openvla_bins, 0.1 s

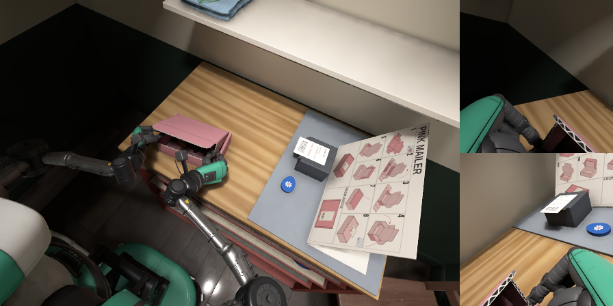R -47 2 789, -2 -49 87, 100 4 5, 0, tips 18 37 124, 18 50 125, 6 45 63, -10 43 56, -22 42 51. L -239 -72 821, 60 -21 77, 66 67 -33, 0, tips 17 -41 125, 16 -56 126, 6 -45 63, -10 -43 56, -22 -42 50. Base. Camera 1640, 6 -50 -87

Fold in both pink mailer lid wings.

128 128 128 128 128 128 0 128 128 128 128 128 128 128 128 128 128 128 128 128 128 128 128 128 128 128 128 128 0 128 128 128 128 128 128 128 128 128 128 128 128 128 128 128 128 128 128
